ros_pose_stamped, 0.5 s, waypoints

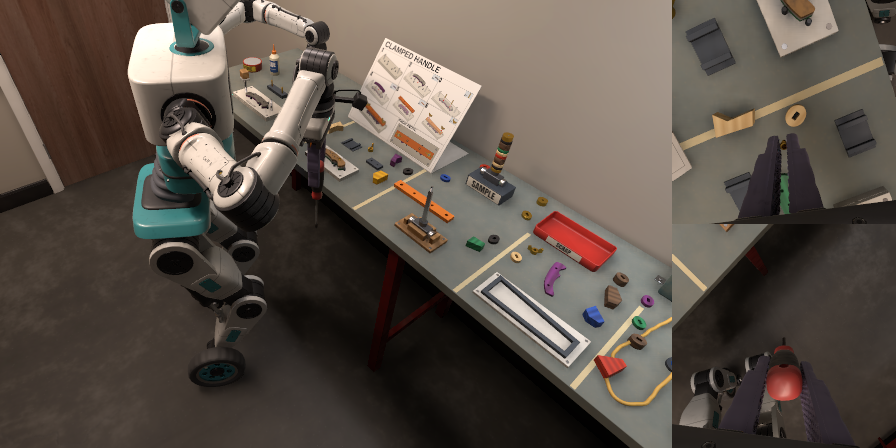R 315 -299 250, 0 0 -100, -42 -91 0, 33. L 421 266 86, 0 -1 -100, -98 -22 0, 8. Base. Camera 155 -1097 889, 19 69 -70, 98 -21 5
right_pose: {position: {x: 0.3148, y: -0.2994, z: 0.2503}, orientation: {x: 0.976, y: -0.217, z: 0.001, w: 0.002}}
right_gripper: {position: 0.0327}
left_pose: {position: {x: 0.4213, y: 0.2663, z: 0.0861}, orientation: {x: 0.780, y: -0.626, z: 0.002, w: 0.003}}
left_gripper: {position: 0.0080}
base: {forward: 0.0000, left: 0.0000, turn_left: 0.000}

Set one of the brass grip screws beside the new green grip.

right_pose: {position: {x: 0.3148, y: -0.2995, z: 0.2503}, orientation: {x: 0.976, y: -0.217, z: 0.001, w: 0.002}}
right_gripper: {position: 0.0000}
left_pose: {position: {x: 0.4172, y: 0.3718, z: 0.0739}, orientation: {x: 0.780, y: -0.626, z: 0.000, w: 0.001}}
left_gripper: {position: 0.0056}
